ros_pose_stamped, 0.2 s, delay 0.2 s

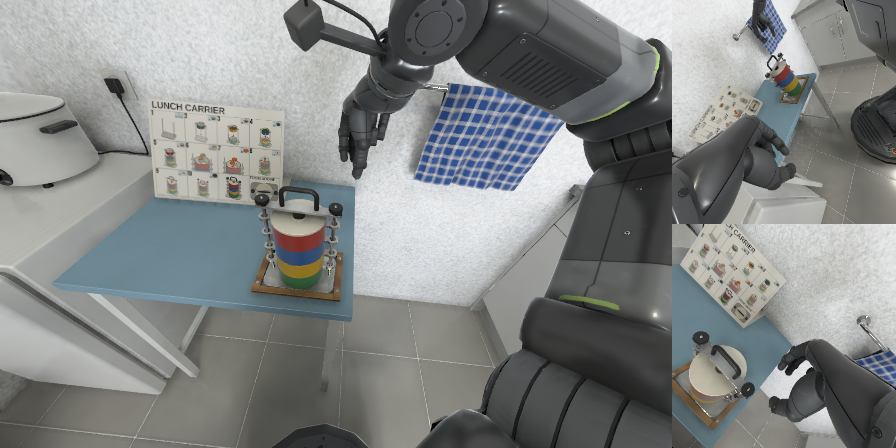R 421 -262 1111, 1 0 -100, 94 -35 1, 41, tips 15 19 125, 23 75 126, 6 75 126, -10 40 66, -22 39 59. L 393 338 1102, 0 -1 -100, -25 97 -1, 5, tips 15 -32 124, 15 -62 126, 6 -43 74, -10 -40 66, -22 -39 59. Base. Head -31 35. Camera 142 -44 1282, 61 -43 -67, -52 -85 8
right_pose: {position: {x: 0.4206, y: -0.2615, z: 1.1111}, orientation: {x: 0.823, y: 0.568, z: 0.003, w: 0.002}}
right_gripper: {position: 0.0411}
right_thumb: {thumb_x: 0.0148, thumb_y: 0.0186, thumb_z: 0.1245}
right_index: {index_x: 0.0235, index_y: 0.0746, index_z: 0.1255}
right_middle: {middle_x: 0.0060, middle_y: 0.0747, middle_z: 0.1255}
right_ring: {ring_x: -0.0098, ring_y: 0.0400, ring_z: 0.0662}
right_little: {little_x: -0.0215, little_y: 0.0395, little_z: 0.0592}
left_pose: {position: {x: 0.3929, y: 0.3380, z: 1.1021}, orientation: {x: 0.128, y: -0.992, z: 0.004, w: 0.001}}
left_gripper: {position: 0.0054}
left_thumb: {thumb_x: 0.0154, thumb_y: -0.0322, thumb_z: 0.1244}
left_index: {index_x: 0.0153, index_y: -0.0617, index_z: 0.1258}
left_middle: {middle_x: 0.0063, middle_y: -0.0434, middle_z: 0.0745}
left_ring: {ring_x: -0.0097, ring_y: -0.0402, ring_z: 0.0659}
left_little: {little_x: -0.0215, little_y: -0.0394, little_z: 0.0595}
base: {forward: 0.0000, left: 0.0000, turn_left: 0.000}
head: {pan: -0.548, tilt: 0.604}

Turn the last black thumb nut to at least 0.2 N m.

right_pose: {position: {x: 0.4146, y: -0.2980, z: 1.1519}, orientation: {x: 0.823, y: 0.568, z: 0.002, w: 0.002}}
right_gripper: {position: 0.0414}
right_thumb: {thumb_x: 0.0149, thumb_y: 0.0184, thumb_z: 0.1245}
right_index: {index_x: 0.0235, index_y: 0.0747, index_z: 0.1255}
right_middle: {middle_x: 0.0060, middle_y: 0.0748, middle_z: 0.1255}
right_ring: {ring_x: -0.0098, ring_y: 0.0400, ring_z: 0.0663}
right_little: {little_x: -0.0213, little_y: 0.0395, little_z: 0.0593}
left_pose: {position: {x: 0.3931, y: 0.3369, z: 1.1022}, orientation: {x: 0.128, y: -0.992, z: 0.003, w: 0.000}}
left_gripper: {position: 0.0056}
left_thumb: {thumb_x: 0.0152, thumb_y: -0.0317, thumb_z: 0.1245}
left_index: {index_x: 0.0153, index_y: -0.0616, index_z: 0.1258}
left_middle: {middle_x: 0.0061, middle_y: -0.0435, middle_z: 0.0744}
left_ring: {ring_x: -0.0098, ring_y: -0.0402, ring_z: 0.0666}
left_little: {little_x: -0.0212, little_y: -0.0387, little_z: 0.0597}
